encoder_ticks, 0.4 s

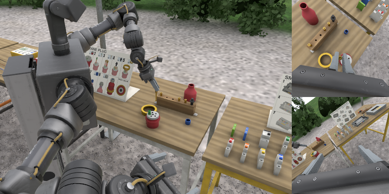R joints 109 129 -74 116 -63 38 -93, 279 -586 1196, 81 40 -42, 33 -91 -25, 110. L joints 114 14 -104 127 -69 -15 -1, 485 54 1069, 43 -19 -88, -40 -91 0, 13. Torso joints 771. Base. Camera 67 -942 1684, 29 80 -53, 94 -34 0
3289,3515,1206,3366,1330,2485,995,110,3341,2205,861,3490,1265,1880,2032,13,771,0,0,2048

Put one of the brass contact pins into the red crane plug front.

3289,3515,1207,3368,1330,2484,997,110,3358,2129,852,3520,1261,1872,2142,9,771,0,0,2048
